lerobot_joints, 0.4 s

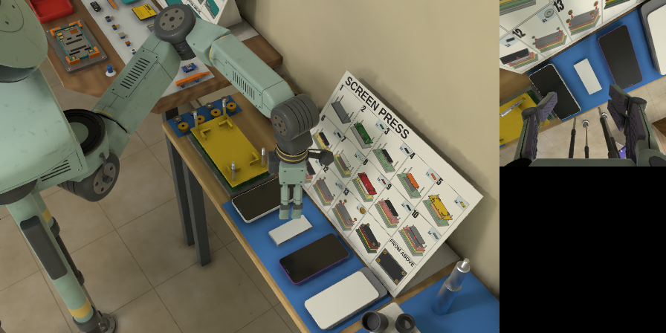R joints -31 110 81 115 68 90 -57, 594 -212 119, 0 1 -100, -47 -88 -1, 85. Torso joints 530. Camera 154 -799 1099, 32 55 -77, 86 -51 -1
{"j1.pos": -30.9, "j2.pos": 110.0, "j3.pos": 80.5, "j4.pos": 114.7, "j5.pos": 67.9, "j6.pos": 90.3, "j7.pos": -57.3, "grip.pos": 71, "t1.pos": 529.8}

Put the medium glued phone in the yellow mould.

{"j1.pos": -15.2, "j2.pos": 107.0, "j3.pos": 88.3, "j4.pos": 106.3, "j5.pos": 73.3, "j6.pos": 86.8, "j7.pos": -85.3, "grip.pos": 71, "t1.pos": 530.1}
